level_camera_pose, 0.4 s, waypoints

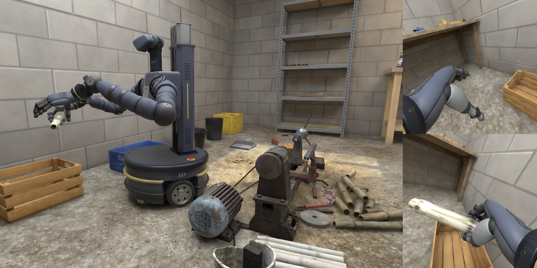R -844 199 1454, -15 86 -49, -83 -38 -41, 36, tips 15 21 124, 20 71 125, 4 72 125, -13 69 122, -28 70 109. L -614 120 1038, -47 85 22, 80 31 51, 96, tips 15 11 123, 21 -105 125, 4 -105 125, -13 -106 122, -28 -102 103. Base. Camera 679, 0 19 98, 100 0 0
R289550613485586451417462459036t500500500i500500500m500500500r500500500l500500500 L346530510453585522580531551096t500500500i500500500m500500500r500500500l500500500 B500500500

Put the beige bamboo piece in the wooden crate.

R289550614485586451417462459021t501543482i500476493m501487496r501494498l501498500 L346530509t500500501m500501500l500498500 B603509607
